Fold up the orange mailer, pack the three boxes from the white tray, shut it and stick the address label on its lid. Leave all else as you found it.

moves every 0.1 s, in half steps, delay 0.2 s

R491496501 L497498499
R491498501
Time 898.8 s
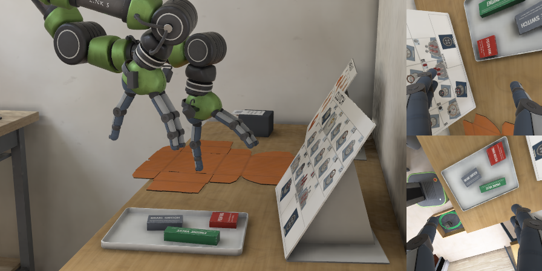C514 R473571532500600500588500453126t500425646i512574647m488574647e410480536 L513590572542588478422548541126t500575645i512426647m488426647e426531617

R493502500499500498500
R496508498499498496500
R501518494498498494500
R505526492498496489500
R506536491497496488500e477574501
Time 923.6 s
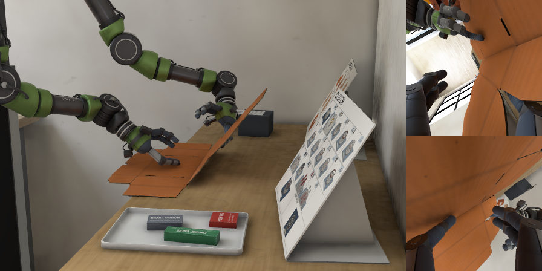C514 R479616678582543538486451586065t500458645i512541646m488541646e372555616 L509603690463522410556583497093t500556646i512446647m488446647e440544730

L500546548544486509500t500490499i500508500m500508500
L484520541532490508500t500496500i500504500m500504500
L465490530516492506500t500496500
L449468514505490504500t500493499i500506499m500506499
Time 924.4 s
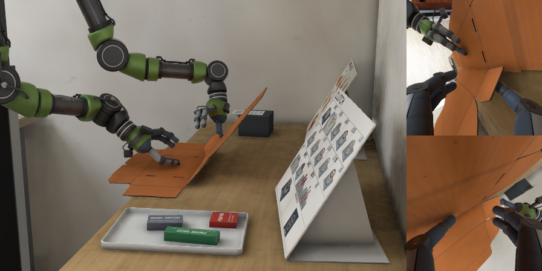C514 R479616678582543538486451586066t500458645i512541646m488541646e372555616 L502607702474548416546583533063t500541645i512461646m488461646e423551728

L460484442494464516500m500499500
L471496438490462518500
L483506437489462519500t500498500
L493516438486462519500
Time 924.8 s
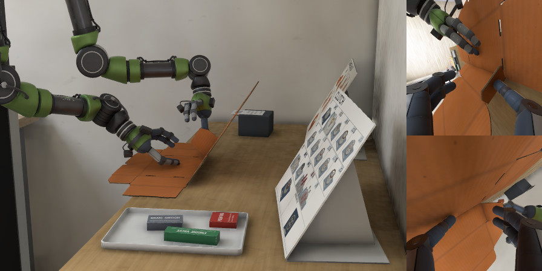C514 R479616678582543538486451586066t500458645i512541646m488541646e372555616 L495602696486545412535586538067t500544645i512459647m488460646e412554726

L503524438485464517500
L514532441487468513500
L523536444491474508500
Rt500479499 L522528460
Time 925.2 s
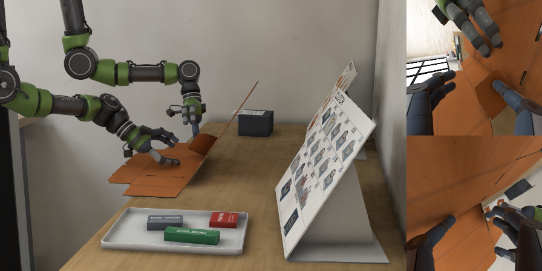C514 R479616678582543538486451586066t500458645i512541646m488541646e372555616 L494604684504537407516592537066t500542645i512459647m488459647e404555724

L511514481
L494490513502506499500
L483472540504516495500
L483466554509526492500
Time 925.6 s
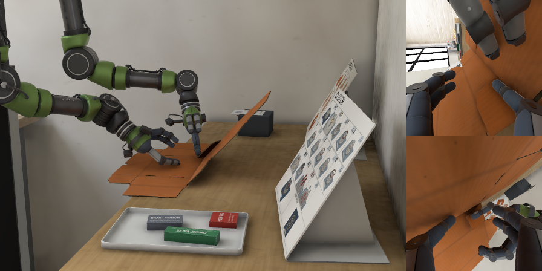C514 R479616678582543538486451586066t500458646i512541646m488541646e372555616 L497608678511534407510593535065t500541645i512459647m488459647e405555724

L489470557511532488500
L500478555514536484500
L509486554512536482500
L520496556511536483500t500501500
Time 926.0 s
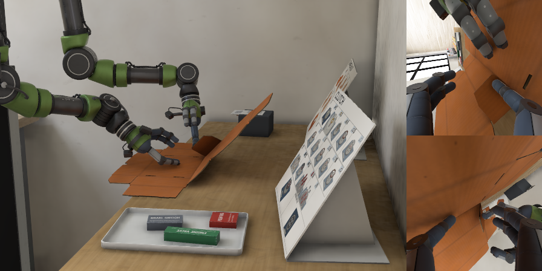C514 R479616678582543538486451586066t500458646i512541646m488541646e372555616 L494603687500539408520590538065t500541645i512459647m488459647e406555725

L526502555509536485500
L523504540507526488500
L513502520503514493500
hold
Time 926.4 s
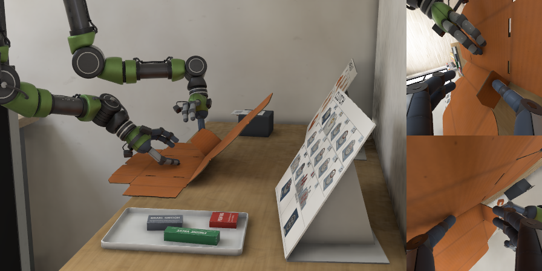C514 R479616678582543538486451586066t500458646i512541646m488541646e372555616 L496602697485545412537585537066t500542645i512459647m488459647e414553727

hold
hold
R499502491t500493500i500496500m500496500 L478504503503492512500
R499486491504500507500t500509500i500488500m500488500 L454508506505482526500
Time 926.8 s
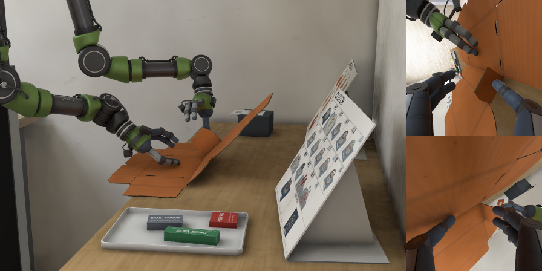C514 R479616678582543538486451586066t500458646i512541646m488541646e372555616 L497602698483545413540584536066t500542645i512459647m488459647e415553727

R505480485506496513500t500511500i500488500m500488500 L434510509507476536500
R507478481508490519500t500512500i500488500m500488500 L426506507506472539500
R506484477507488526500t500512500i500488500m500488500 L422506505505472540500
R505490475509488528500t500513500i500488500m500488500 L418506503502472539500
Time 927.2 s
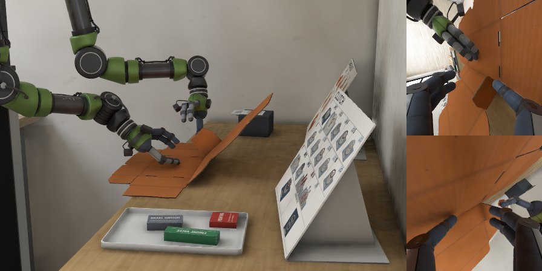C514 R480615676580546539488449585048t500465646i512531647m488531647e371555615 L490604699485545412524588541066t500542645i512459647m488459647e408555726

R507494478511490528500t500513500i500488500m500488500 L416508502502472539500
R509498477511492528500t500507500i500499500m500499500 L408510502503474538500
R509500480512494530500t500507497i500494498m500494498 L395514504505480537500
R507502481512494530500t500504500i500496500m500496500 L377518506506488534500
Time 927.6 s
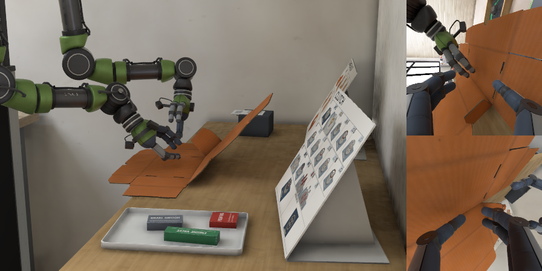C514 R481613672569556547491443582021t500480646i512518647m488518647e371555615 L477605700489544411496589545066t500542645i512459647m488459647e398555724

R505502485512494530500t500507498i500494499m500494499 L367526508506502527500
R506502487511494528500t500513495i500490497m500490497 L367534505507512522500
R504502488510492530500t500501500i500499500m500499500 L395546497505508523500
R505502490510492530500t500503499i500497499m500497499 L431552485504494528500
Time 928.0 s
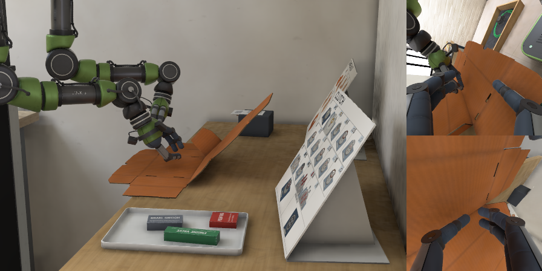C514 R482614670557563553498436577010t500486644i512514646m488514646e374555617 L457608701487545412477585547066t500542645i512459647m488459647e385554721

R506500491508490531500t500493503i500504502m500504502 L468552473502478529500
R505500492508490531500t500496502 L493544467501468528500
R503500493508488531500 L508534461498460523500
R503500493510488530500i500501501m500501501 L516528459496456519500
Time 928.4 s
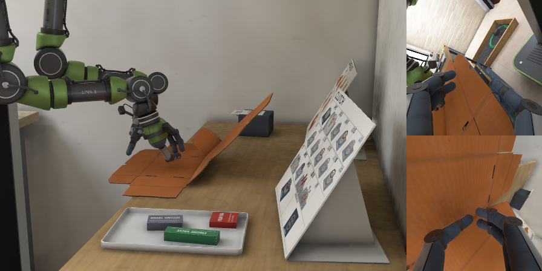C514 R483614668545568558505433574004t500489643i512511645m488511645e379555619 L446615699482545412465581548066t500542645i512459647m488459647e381554720

R502498492510490530500 L523522459493454514500
R502498492508490531500 L528516458489454509500
R502496492508490531500 L533510459486454504500
R503496493507490529500 L534508461485456503500
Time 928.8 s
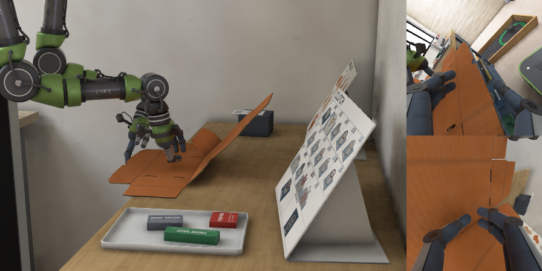C514 R484615667527571565513431571011t500486645i512513647m488513647e389554621 L450621692501541409444576533066t500542645i512459647m488459647e380554721

R499498496506492520500 L525504472488468500500
hold
hold
hold
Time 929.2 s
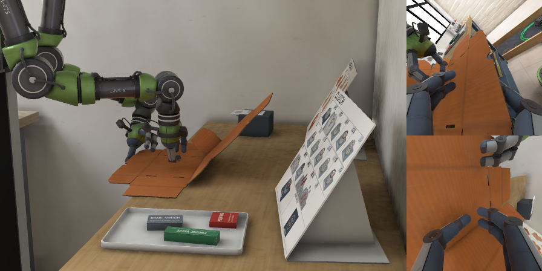C514 R484614666513571569520430569011t500486645i512513647m488513647e397552622 L455622686521534408437576514066t500542645i512459647m488459647e378553720

hold
hold
hold
hold
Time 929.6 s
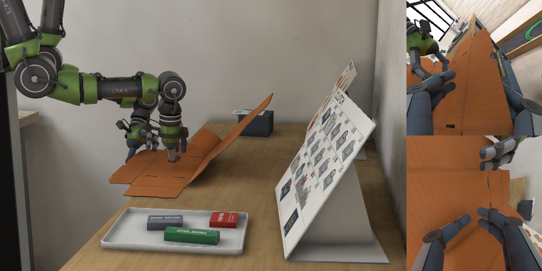C514 R484614666512571569520430569011t500486645i512513647m488513647e397552622 L456622686522534409437577513066t500542645i512459647m488459647e377553720

L496498501
hold
hold
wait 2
R499514498 L501500497501500502500
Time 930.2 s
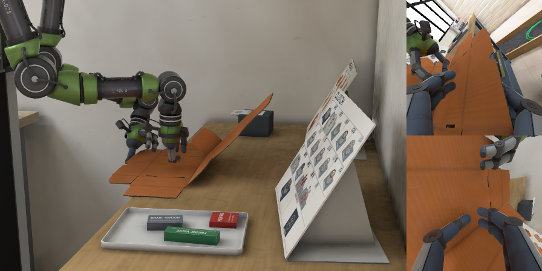C514 R484614666512571569520430569011t500486645i512513647m488513647e397552622 L455622686522534409437577513066t500542645i512459647m488459647e377553720

R501528497503500501500 L501500497504500502500
R501534497 L501500497
R501530497 L499496498500500500500
R499526498 L494486502488506493500
R496524498 L492472505480512487500
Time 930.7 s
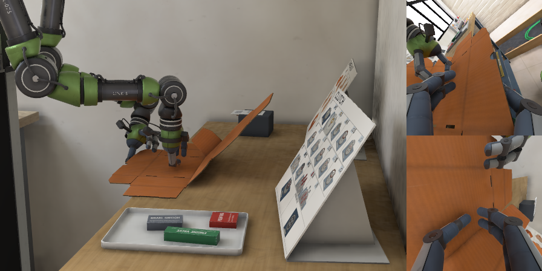C514 R484618666511571570520430568011t500486645i512513647m488513647e398552622 L456622686522535409437576514066t500542645i512459647m488459647e377553721

R497520499t500496502 L494454502487518487500
Rt500493504 L501440494503524491500
Rt500489505 L506436487520528490500
Rt500486506 L508440483528528484500
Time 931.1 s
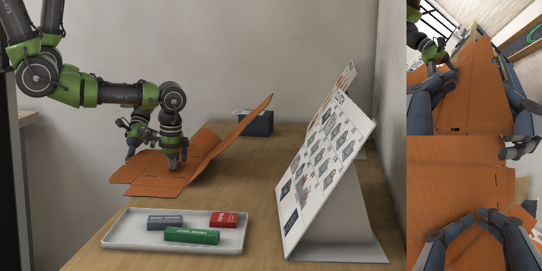C514 R484621665512571570520429568002t500494642i512513647m488513647e398551621 L455617686517527405442580512066t500543645i512459647m488459647e378553720

Rt500484506 L509448480531526478500t500497500
Rt500481507 L510456479530526473500
Rt500480507 L514460481525522469500t500495500
Rt500478507 L520462482520518465500
